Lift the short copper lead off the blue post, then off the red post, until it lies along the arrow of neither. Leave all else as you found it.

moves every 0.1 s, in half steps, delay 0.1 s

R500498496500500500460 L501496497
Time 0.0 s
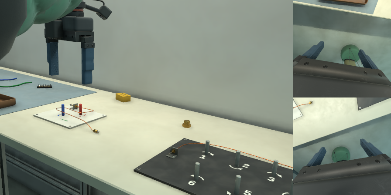C515 R458536408500600500576500435110e469497283 L313537474500600500576500435110e189500461

R500498504500502500460
R501500517500506500460
R503506536500516500465
R507512558500528500500 L498498496
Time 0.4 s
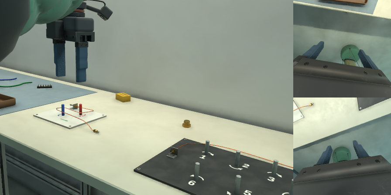C515 R458536411500600500574500432056e469497285 L313537474500600500576500435110e189500461

R507522578502542499500
R508528589502556499500
R508534589502566499500
R508538584502568499500
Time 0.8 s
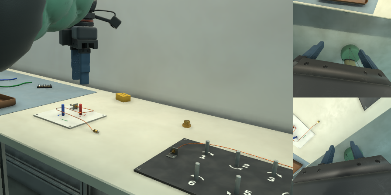C515 R460542430500600500545500411050e465498300 L313537474500600500576500435110e189500461

R507542576502566499500e466516588
R505544573502566499500
R506550570501566497500 L501496497
R508560569501566497500
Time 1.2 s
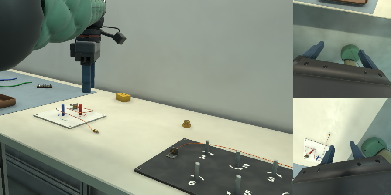C515 R462552447500600500495500400050e459501318 L313537474500600500576500435110e188500461

R506568566502564499500
R505576557502558499500 L500496496
R504576542502546499500
R504564522502530499500
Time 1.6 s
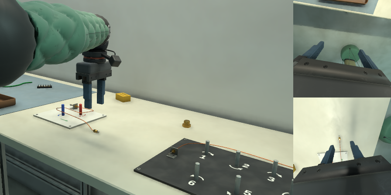C515 R463568462500600499452499412050e451508333 L313537474500600500576500435110e189500461

R502548508502516499500
R501530502
R499514498
hold
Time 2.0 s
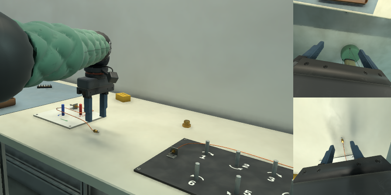C515 R463578464500600500443500418050e448514337 L313537474500600500576500435110e189499461

hold
R501496497
hold
L501496497
hold
R499494494
hold
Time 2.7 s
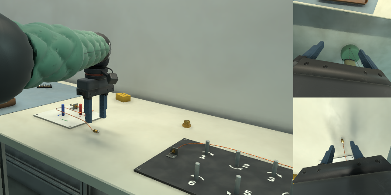C515 R463579464500600500443500418050e448515337 L313537474500600500576500435110e189500461

R500494496
hold
hold
R499506498500500500482
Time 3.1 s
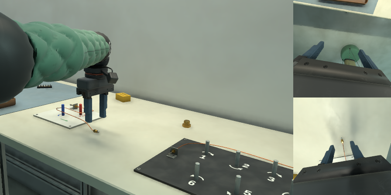C515 R463578464500600500443500418050e449514337 L313537474500600500576500435110e189500461

R499516498
R498526496
R500532496
R501532497
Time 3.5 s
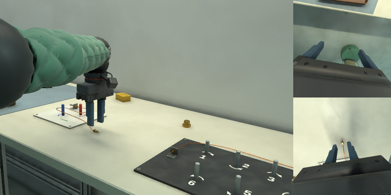C515 R463582464500600500443500418032e448516337 L313537474500600500576500435110e189500461

R499524498
R498514496
R500506496
R501502497
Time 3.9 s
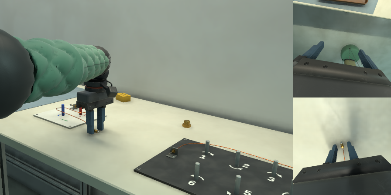C515 R463588464500600500443500418032e448519338 L313537474500600500576500435110e189500461

hold
hold
R498496496500500500468
hold
hold
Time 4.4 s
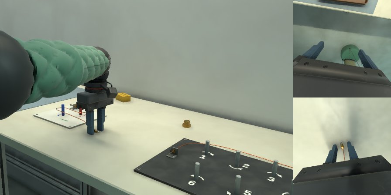C515 R463589464500600500443500418032e448520338 L313537474500600500576500435110e189500461

hold
hold
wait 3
R501484497
R499466498
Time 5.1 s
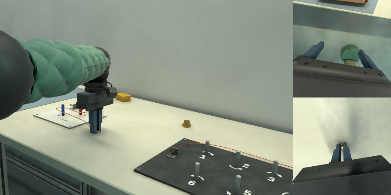C515 R463589464500600500443500418009e448520338 L313537474500600500576500435110e189500461

R499438498
R497416499
R498400501
R497394503
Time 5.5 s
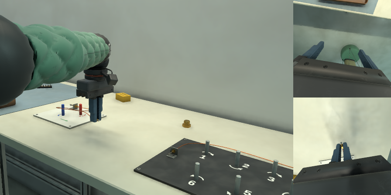C515 R463579464500600500443500418009e448514337 L313537474500600500576500435110e189500461

R495392504
R497388508502498499500
R507392510505494496500
R518396511507492492500
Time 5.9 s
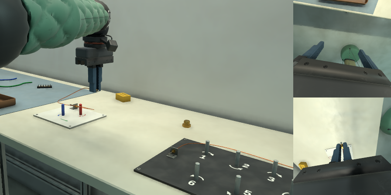C515 R462553466500600500443501418009e446503339 L313537474500600500576500435110e189500461

R542402514513492490500
R562420515516492486500
R585458518517492484500
R596500517518490481500
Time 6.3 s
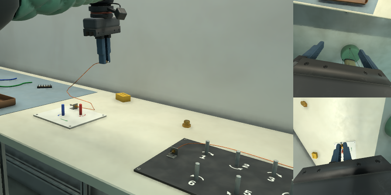C515 R469535469506600507448509415009e444493340 L313537474500600500576500435110e189499461

R600534516519490480500
R592554513519490480500
R588566510519490478500
R579572508519492478500
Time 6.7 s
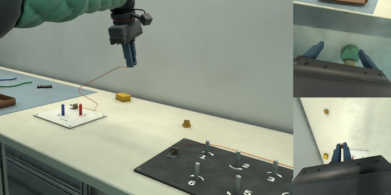C515 R492539475520595522458529414009e445497340 L313537474500600500576500435110e189500462

R571580507517492479500
R564586506515492480500
R561590503514494483500
R556588498511494486500
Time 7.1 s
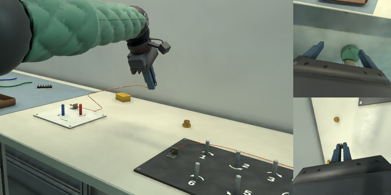C515 R508556477532588535469544416008e448508337 L313537474500600500576500435110e189500461

R558586491508494490500
R559580484505496491500
R555566477
R549552473
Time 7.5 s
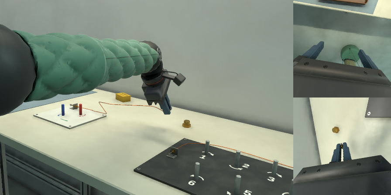C515 R521575476537583541476551418008e449519337 L313537474500600500576500435110e189500461

R544536471
R534524473
R522512481
R513506485
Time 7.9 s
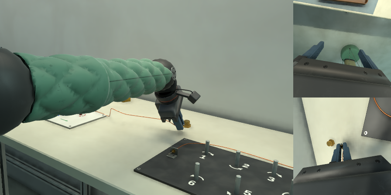C515 R531585472538583541477552418008e448525338 L313537474500600500576500435110e188500461

hold
R501498493
hold
hold
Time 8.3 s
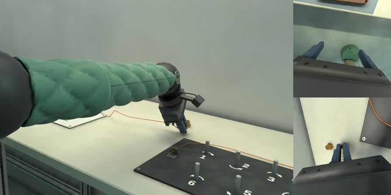C515 R533586470538583541477552418008e448526338 L313537474500600500576500435110e188500461

R497494495500500500512
hold
hold
hold
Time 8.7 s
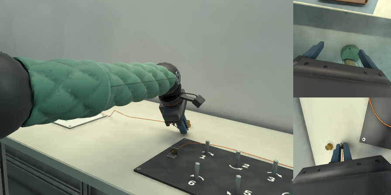C515 R533586470537583541477552417010e447526338 L313537474500600500576500435110e189500461

R495498494500500500509
R491488491
R485478483500500500514
R477450473
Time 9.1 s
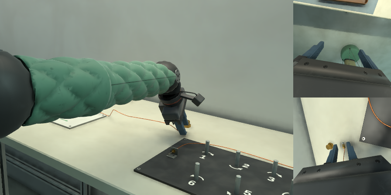C515 R532585470538583542477552418037e448526337 L313537474500600500576500435110e189500461

R467428462e528460456
R464416460500500500500
R465422463 L500496496
R471440471
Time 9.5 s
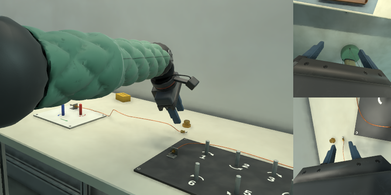C515 R526570462538582542477552418041e457516322 L313536474500600500576500435110e188499461

R483460482 L502498499
R491480491
R496490495
hold
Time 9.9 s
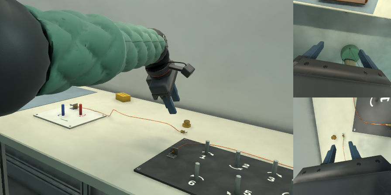C515 R523564459538583541477552418041e460511316 L313537474500600500576500435110e188499461

hold
R498496496
hold
hold
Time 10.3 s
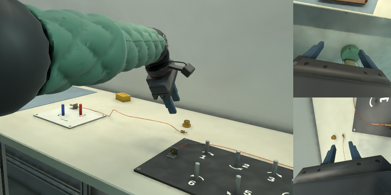C515 R523563459538583541477552418041e461510315 L313537474500600500576500435110e188499461

R499496498
hold
hold
R498496496
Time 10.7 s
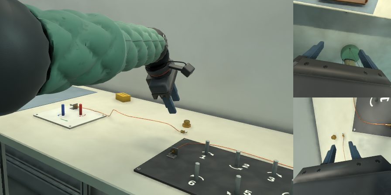C515 R522563459538583541477552418041e460510316 L313537474500600500576500435110e188499461

hold
hold
hold
hold
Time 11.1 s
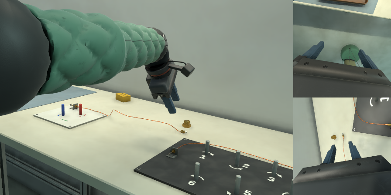C515 R522563459538583541477552418041e460510316 L313537474500600500576500435110e188499461

done
